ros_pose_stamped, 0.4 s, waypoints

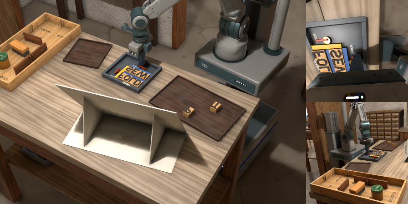R 457 -208 33, 0 0 -100, -100 -8 0, 0. Camera 1511 743 1224, -54 -45 -71, -63 77 -2
pose: {position: {x: 0.4573, y: -0.2084, z: 0.0332}, orientation: {x: -0.735, y: 0.678, z: 0.000, w: 0.002}}
gripper: {position: 0.0000}

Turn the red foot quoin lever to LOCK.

pose: {position: {x: 0.4743, y: -0.2056, z: 0.1112}, orientation: {x: -0.735, y: 0.678, z: 0.000, w: 0.002}}
gripper: {position: 0.0400}
